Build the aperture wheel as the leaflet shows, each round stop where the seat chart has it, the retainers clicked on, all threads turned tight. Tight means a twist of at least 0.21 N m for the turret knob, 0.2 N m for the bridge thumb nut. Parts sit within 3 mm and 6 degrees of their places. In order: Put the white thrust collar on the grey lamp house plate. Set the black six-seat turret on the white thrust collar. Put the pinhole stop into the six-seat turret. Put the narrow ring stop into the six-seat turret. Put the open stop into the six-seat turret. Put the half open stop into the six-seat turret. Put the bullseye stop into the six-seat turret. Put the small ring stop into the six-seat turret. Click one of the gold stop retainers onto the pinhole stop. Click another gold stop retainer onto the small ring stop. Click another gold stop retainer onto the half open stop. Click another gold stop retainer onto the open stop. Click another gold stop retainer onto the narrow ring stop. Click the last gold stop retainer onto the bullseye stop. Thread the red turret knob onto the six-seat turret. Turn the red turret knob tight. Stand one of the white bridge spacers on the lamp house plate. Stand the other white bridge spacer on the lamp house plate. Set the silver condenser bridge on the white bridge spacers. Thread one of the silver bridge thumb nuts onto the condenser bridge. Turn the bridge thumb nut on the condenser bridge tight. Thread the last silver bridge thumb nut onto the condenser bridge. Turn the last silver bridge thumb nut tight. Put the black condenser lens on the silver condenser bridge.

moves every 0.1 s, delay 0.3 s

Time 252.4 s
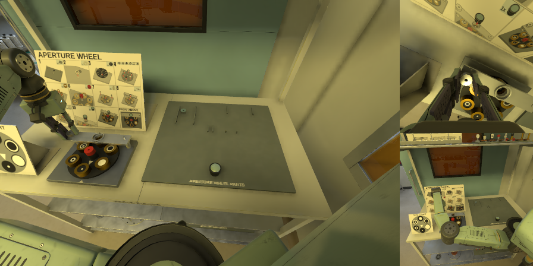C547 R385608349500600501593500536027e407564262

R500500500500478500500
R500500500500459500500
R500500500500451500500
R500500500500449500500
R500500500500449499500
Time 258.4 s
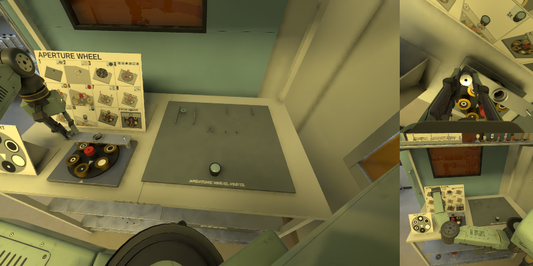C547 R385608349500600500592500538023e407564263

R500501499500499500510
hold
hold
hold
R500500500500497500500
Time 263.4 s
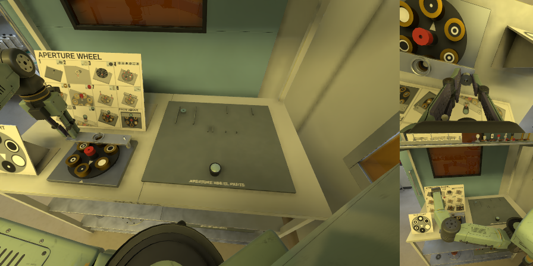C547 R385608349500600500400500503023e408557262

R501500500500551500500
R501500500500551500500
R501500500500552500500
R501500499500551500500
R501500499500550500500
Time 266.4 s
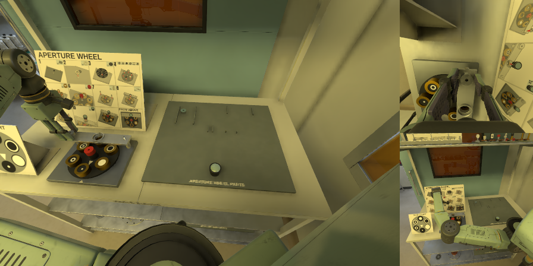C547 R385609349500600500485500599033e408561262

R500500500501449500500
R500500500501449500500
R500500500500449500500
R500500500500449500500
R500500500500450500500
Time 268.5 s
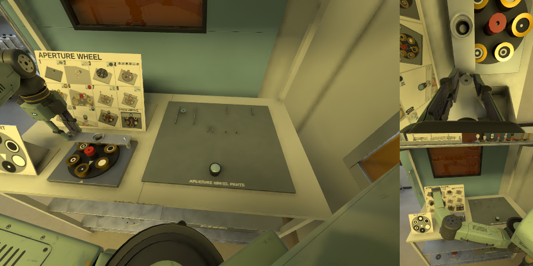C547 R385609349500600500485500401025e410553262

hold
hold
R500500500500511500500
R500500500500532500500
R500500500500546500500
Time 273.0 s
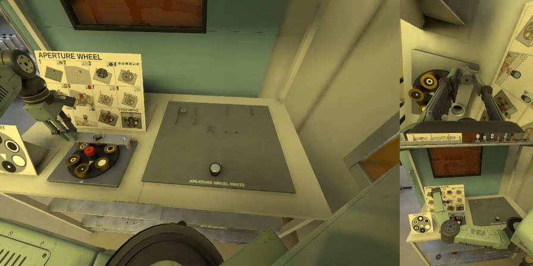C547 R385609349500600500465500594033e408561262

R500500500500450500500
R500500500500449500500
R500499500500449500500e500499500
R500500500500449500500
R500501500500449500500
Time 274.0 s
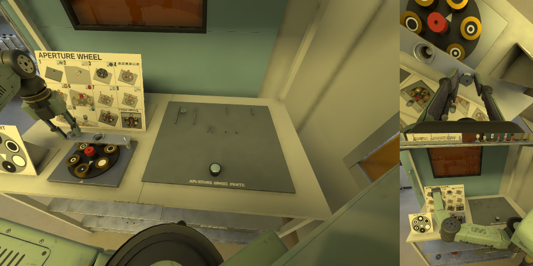C547 R385609349500600500423500437033e409556262

R500500500500471500500
R500500500500490500500
R500500500
R500500500500500500480
hold
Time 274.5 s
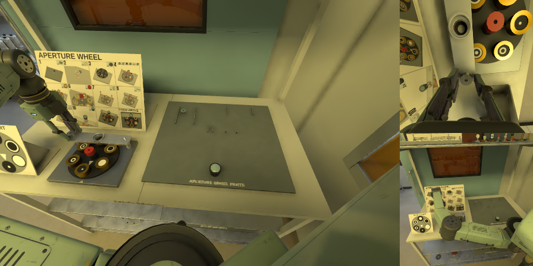C547 R385609349500600500485500401033e410553262

hold
hold
hold
hold
hold
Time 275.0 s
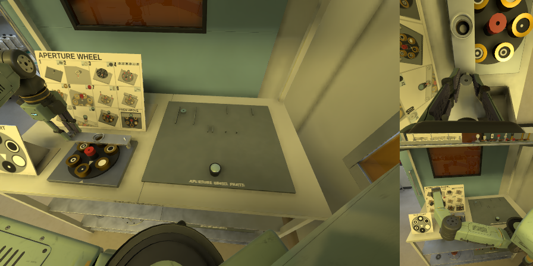C547 R385609349500600500485500401024e410553262

hold
R500500500500504500500
R500500500500521500500
R500500500500540500500
R500500500500549500500
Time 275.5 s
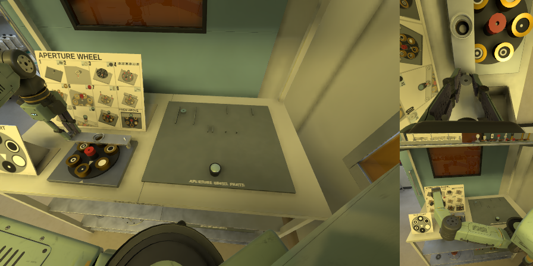C547 R385609349500600500484500401023e410553262

R500500500500550500500
R500500500500550500500
R501500500500552500500
R501500500500550500500
R501500500500551500500
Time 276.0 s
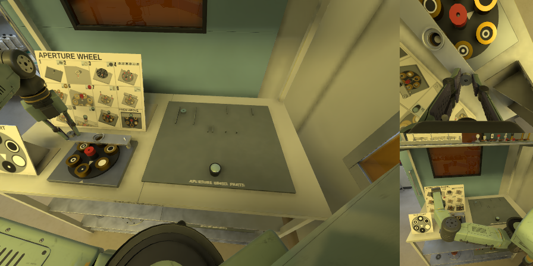C547 R385609349500600500420500441023e409557262

R501500500500551500500
R501500500500552500500
R501500500500552500500
R501500500500551500500
R501500499500551500500
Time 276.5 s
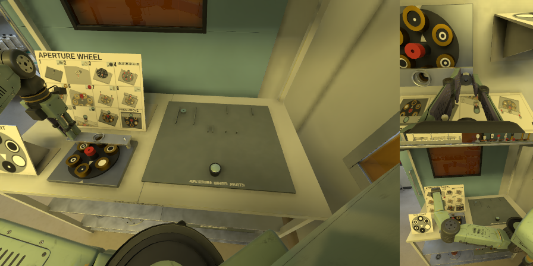C547 R385609349500600500405500531023e408560262

R501500499500550500500
R501500499500551500500
R501500499500552500500
R501500499500550500500
R501500499500551500500
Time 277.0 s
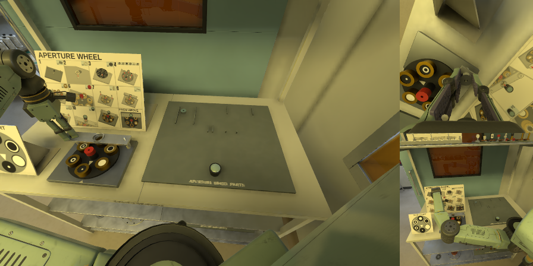C547 R385609349500600500470500595023e408562262

R501500499500551500500
R501500499500551500500
R500500499500550500500
R500500499500547500500
R500500499500530500500
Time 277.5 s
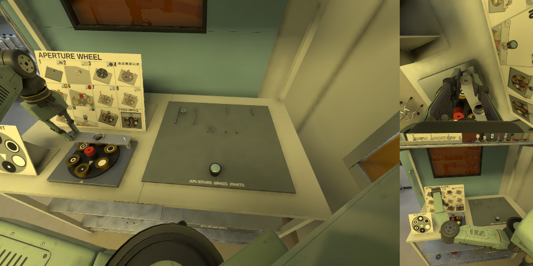C547 R385609349500600500560500580023e407564263

hold
hold
hold
R500500499500500500510
hold
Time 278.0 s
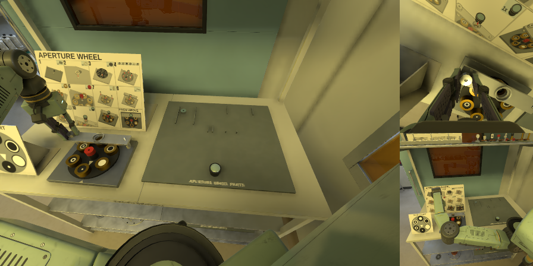C547 R385609349500600500593500537023e407565263

hold
hold
hold
hold
R500500500500488500500
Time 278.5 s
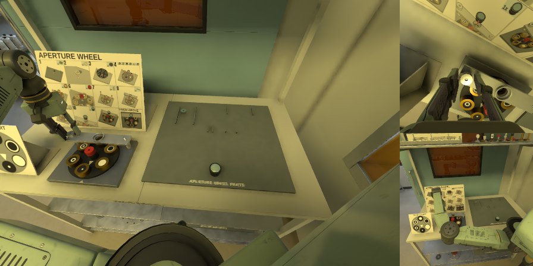C547 R385609349500600500593500537033e407565262

R500500500500467500500
R500500500500452500500
R500500500500448500500
R500500500500447500500
R500499500500447500500
R500499500500447500500
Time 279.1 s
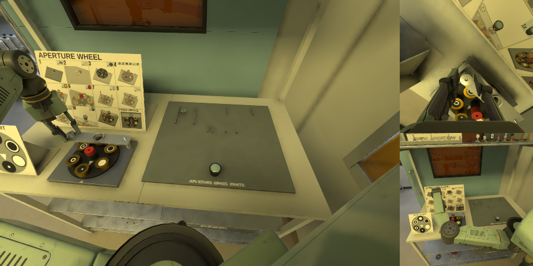C547 R385609349500600500563500578033e407563262

R500500500500447500500
R500500500500446500500
R500500500500448500500
R500500500501448500500
R499500500501447500500
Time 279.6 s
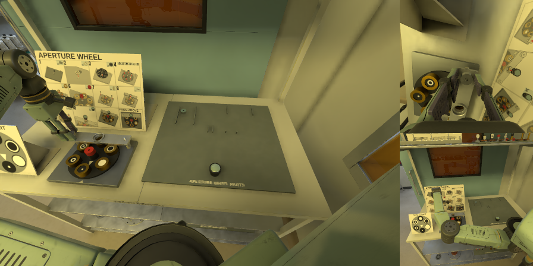C547 R385609349500600500469500595033e408561262

R500500500500458500500
R500500500500481500500
R500500500500495500500
hold
R500500500500500500480
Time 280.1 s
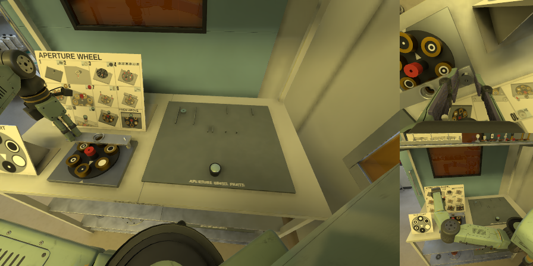C547 R385609349500600500408500539033e408559262

hold
hold
hold
hold
hold
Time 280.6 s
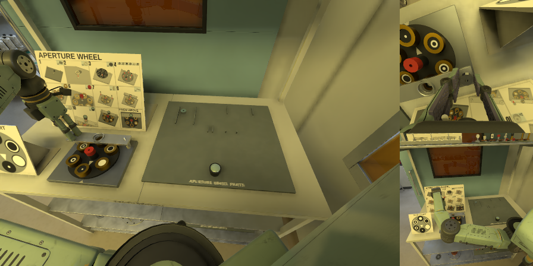C547 R385609349500600500407500537024e408559262

hold
hold
R501499500500513500500
R501499500500534500500
R501499500500550500500
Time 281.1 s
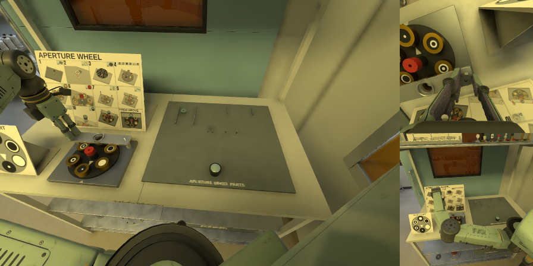C547 R385609349500600500407500537023e408559262

R501499500500556500500
R501499499500557500500
R501499499500556500500
R501499499499543500500
R500500499499522500500
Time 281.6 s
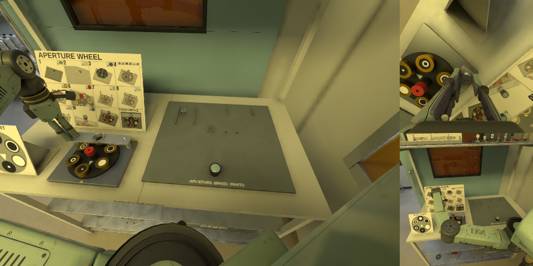C547 R385609349500600501456500590023e408561262

hold
hold
R499500499500521500500
R499499499500538500500
R499499500500528500500
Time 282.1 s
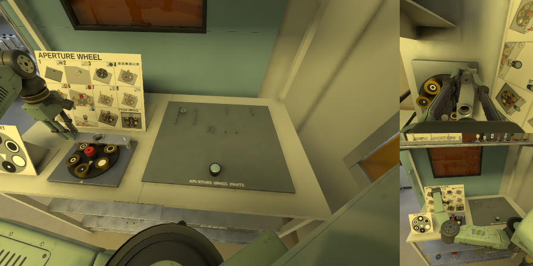C547 R385609349500600500504500600023e407562262

R499499500500511501500
hold
hold
R499499500500502500510
hold
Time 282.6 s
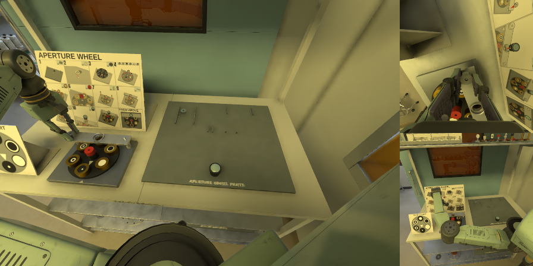C547 R385609349500600500538500592023e407563262

hold
hold
R500499500
R500490500
R501479500
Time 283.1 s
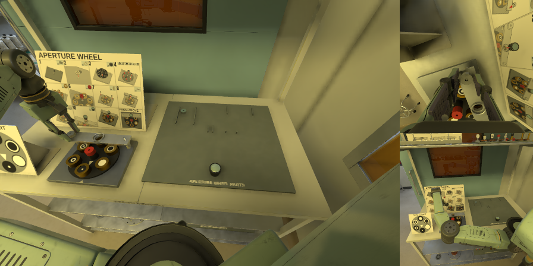C547 R385609349500600500540500592033e407563262

R505468500
R510462501500500500503
R523467503
R536479504500499500500
R546490505500497500500
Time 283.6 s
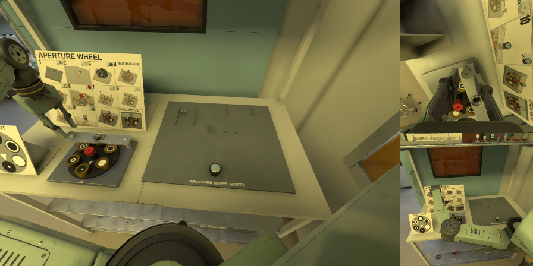C547 R386598349500600500540500592033e409556264

R553497505500494500500
R554501507500492500500
R555502509500491499500
R554503511500490499500
R553504513500490499500
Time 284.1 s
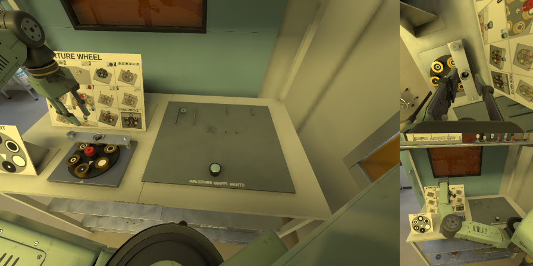C547 R409590351499600500534500594036e411552264

R553506517500490499500
R551507520499491499500
R550509524500491499500
R546511526500490500500
R544513529500490500500
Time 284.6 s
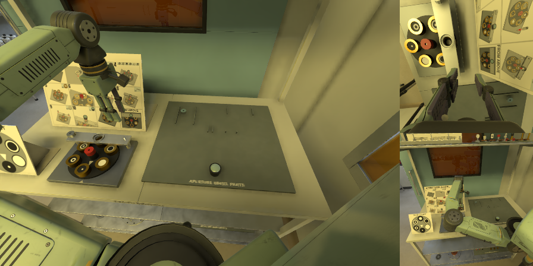C547 R437593359500600500516500599036e415549275

R541513533501491499500
R539515535501491499500
R537516537501490500500
R536517538501490500500
R536516537501490500500
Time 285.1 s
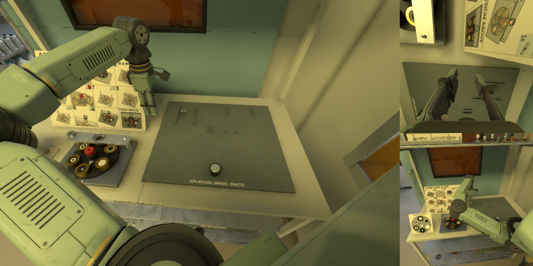C547 R461599374500600500499500600036e425550295

R531516532501491500500
R524515525501492500500
R516514518501494500500
R508512510501496500500
R503508504
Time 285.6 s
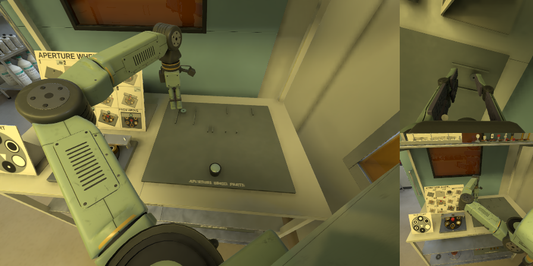C547 R480608393500600500481500598036e441554314

hold
hold
hold
R499509500
R499519501
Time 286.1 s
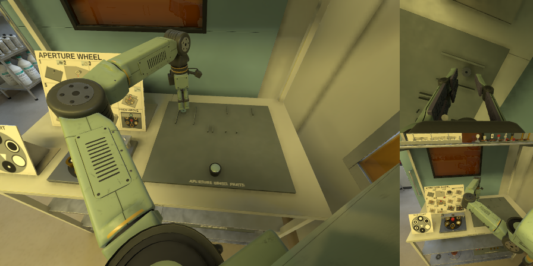C547 R483612397500600500476500597036e443556316

R499524501
R500520500
R500512499
R500506500
hold
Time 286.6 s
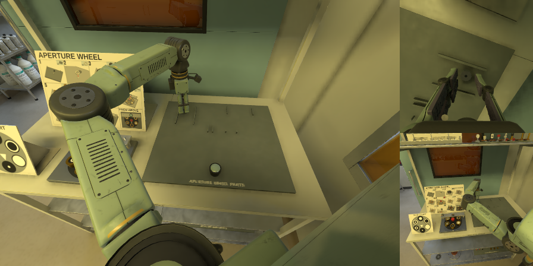C547 R483620397500600500476500597036e442560316

hold
R500499500500500500478
hold
R500500500
hold
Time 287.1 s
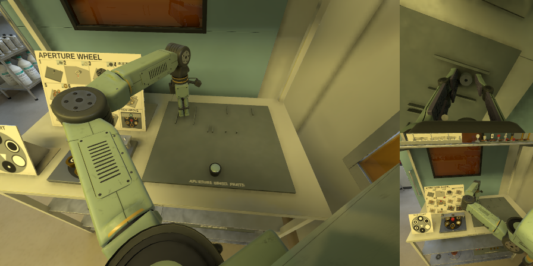C547 R483622397500600500476500597036e441561316

hold
hold
hold
hold
hold
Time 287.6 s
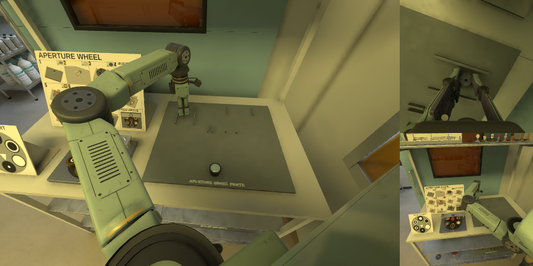C547 R483622397500600500476500597023e441561316

hold
R500497500
R500494500
R500490500
R500488499
R499484498
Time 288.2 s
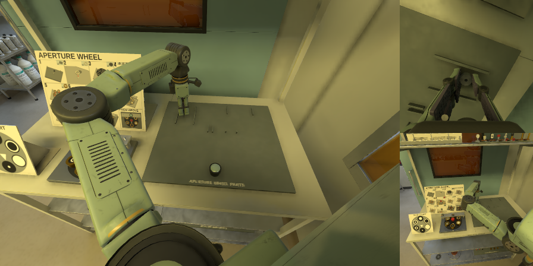C547 R483621397500600500476500597023e441560316

R498482496
R497482493
R496484490
R495486487
R493488483499498500500
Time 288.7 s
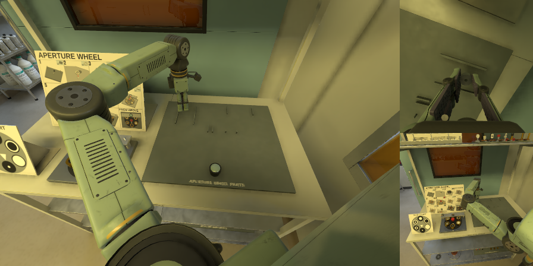C547 R482613396500600500476500597023e441556315

R492491481499495500500
R491494479500492500500
R491496478500489500500
R491496478499486500500
R490496479499483499500
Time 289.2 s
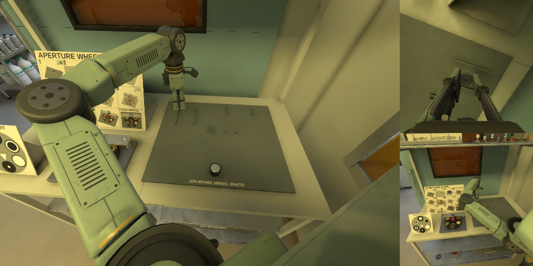C547 R479607387500600500471500596023e434551307

R489496478499481499500
R488497479500480500500e486498481
R488497480500481500500e485507484
R487498480499481500500e485506482
R486498481499481500500e488499481
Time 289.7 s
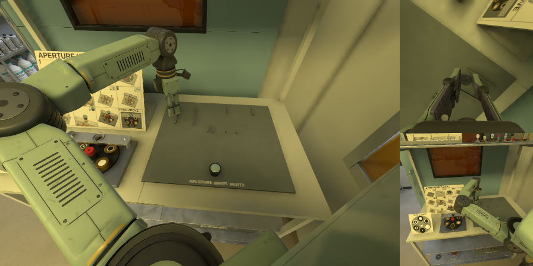C547 R473605375500600500444500583023e426548296

R485497481500481500500
R484497482500481500500
R483498483499481500500
R483499484499481500500e490503482
R482499485500481500500e488511483
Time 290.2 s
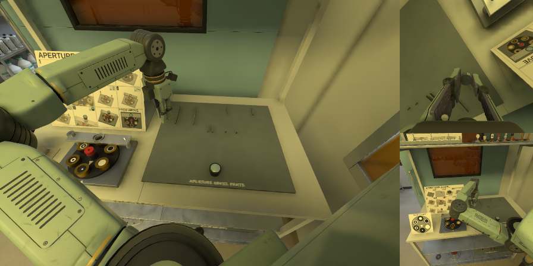C547 R466604365500600501418499557023e420548285

R480499485500481500500e489507481
R480499486499481500500
R479499487499480500500
R480500488500481500500
R479500488500481500500
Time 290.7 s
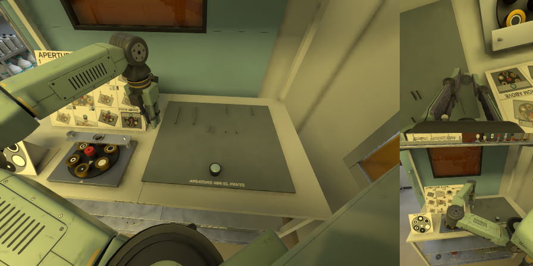C547 R456603356500600500403500524023e414549274

R479500489500481500500
R481500491500481500500
R483500492500481500500
R484499492500481500500e496505489
R486499493500481500500e494512492
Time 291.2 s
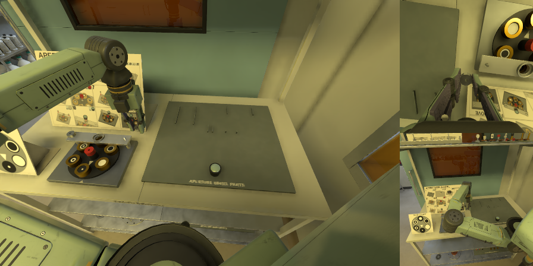C547 R445603350500600500401500488023e412547264

R487500494499482500500e496508493
R490500496499484500500
R492500496500487501500
R494500497500491501500
R496500498500495500500
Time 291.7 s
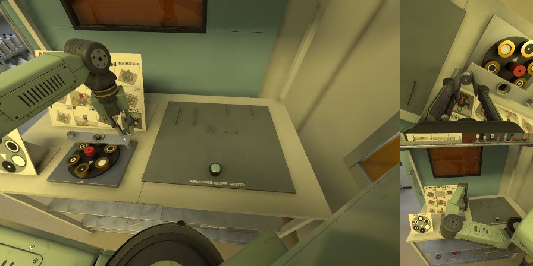C547 R437603346500600500411500455023e411549259

R498500499
R499500499500499500500
hold
hold
R500506500
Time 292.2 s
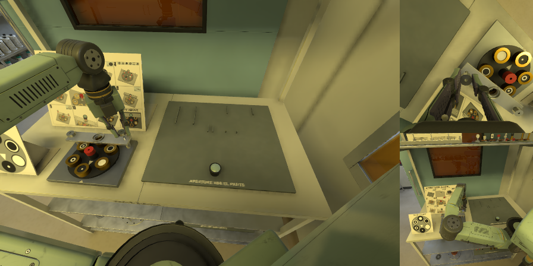C547 R435603345500600500417500444023e411548258

R500512500
R500513500
R500510500
R500506500
hold
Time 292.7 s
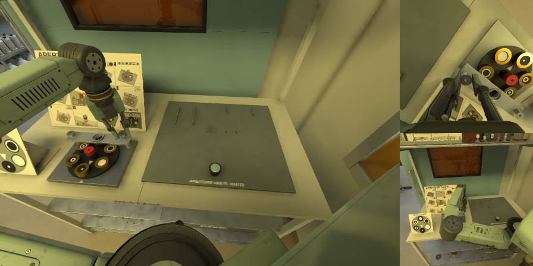C547 R435606345500600500417500444023e410550258

hold
R500501500500522500500
R500501500500543500500
R500501500500551499500
R500501500500553499500
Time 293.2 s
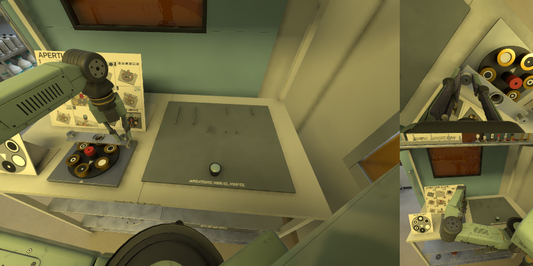C547 R435608344500600500415500447023e409551258

R500501500500552500500
R500501500500553500500
R500501500500553500500
R500501500500553500500
R501501499500552500500e499504500
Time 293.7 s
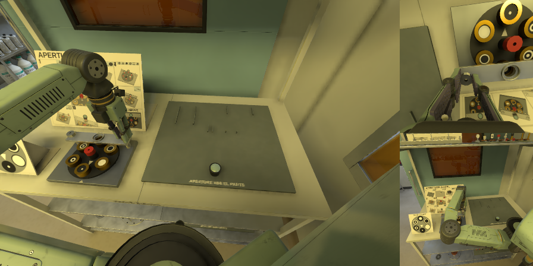C547 R434608345500600500407500538023e408559259

R500501499500552500500e500498498
R500501499500552500500
R500501499500552500500
R500501499500553500500e500498498
R500501499500553500500e501494498
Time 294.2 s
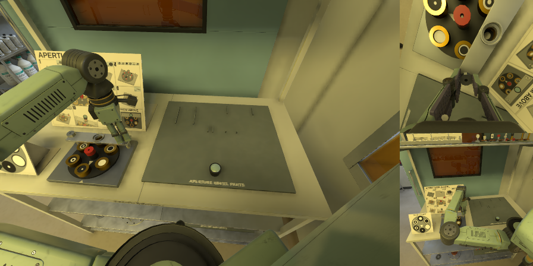C547 R434608345500600500480500598023e407562260

R500502498500552500500
R500501498500553500500e499505500
R500501498500553500500e501495499
R500502498500552500500
R499502498500553500500
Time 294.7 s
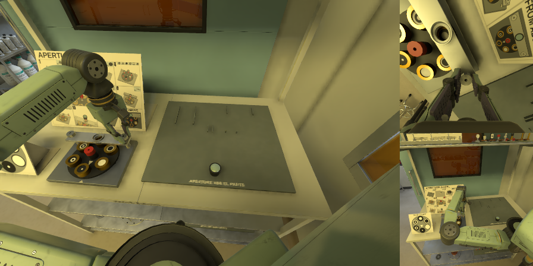C547 R435608345500600501569499572023e407562260

R499502498499550500500
R499502499499531501500
hold
R499501499500502500500
hold
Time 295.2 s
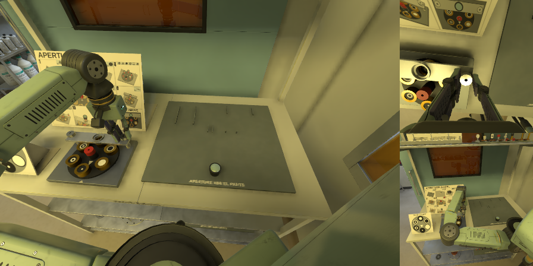C547 R435608345501600500599499489023e407565260

hold
R499502499499500501510
hold
R499501499500500500500
hold
